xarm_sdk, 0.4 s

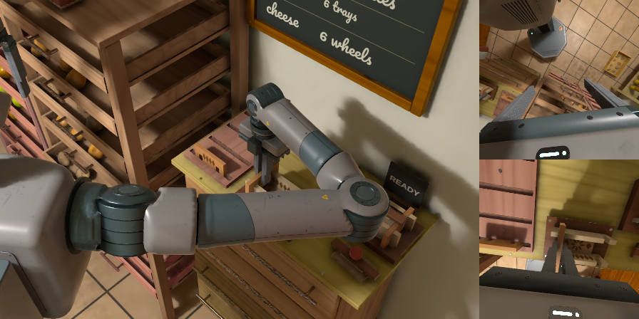R 454 -451 71, -1 0 -100, -61 -80 1, 11. L 342 118 407, 0 0 -100, 0 100 0, 128. Base. Camera -457 -509 1128, 67 9 -74, 13 -99 0
right.set_servo_cartesian([454.2, -450.7, 71.2, 179.6, 0.2, -37.2])
right.set_gripper_position(75)
left.set_servo_cartesian([342.0, 117.8, 407.4, 179.9, -0.1, -180.0])
left.set_gripper_position(850)
base.move(0.0, 0.0, 0.0)

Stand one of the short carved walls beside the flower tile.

right.set_servo_cartesian([454.3, -450.9, 62.2, 179.7, 0.1, -37.2])
right.set_gripper_position(3)
left.set_servo_cartesian([342.1, 117.7, 407.4, 180.0, 0.0, -180.0])
